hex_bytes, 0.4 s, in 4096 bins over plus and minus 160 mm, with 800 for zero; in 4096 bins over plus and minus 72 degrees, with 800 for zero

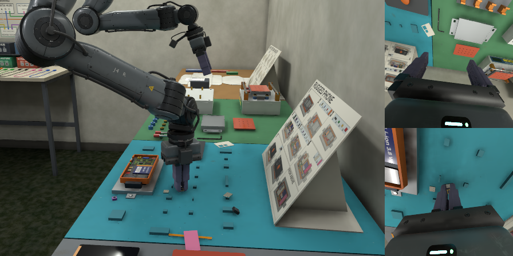R -28 439 854, 0 100 0, 93 0 36, 9. L 56 202 1327, 34 94 -2, 7 0 100, 94. Base. Camera 458, 0 31 95, 100 -1 0

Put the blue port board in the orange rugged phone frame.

8097F46567FE7FF7F1FF1800800800800800800000800800800
